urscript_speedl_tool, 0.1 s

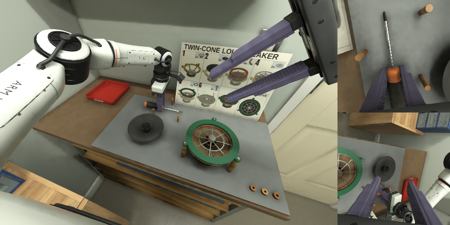R 113 141 219, -68 70 21, -67 -71 21, 55. L -40 452 492, -6 100 1, -26 0 -97, 27. Base. Head 15 45. Camera 477, 0 71 71, 100 0 0

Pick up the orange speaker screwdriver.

speedl(in_tool([0.002, -0.007, 0.014, 0.00, -0.03, 0.03]), a=5) # right
rq_move(145) # right
speedl(in_tool([-0.002, -0.001, -0.031, 0.00, 0.00, 0.00]), a=5) # left
rq_move(232) # left
set_base([0.000, 0.000, 0.00])
set_head([0.00, 0.00])
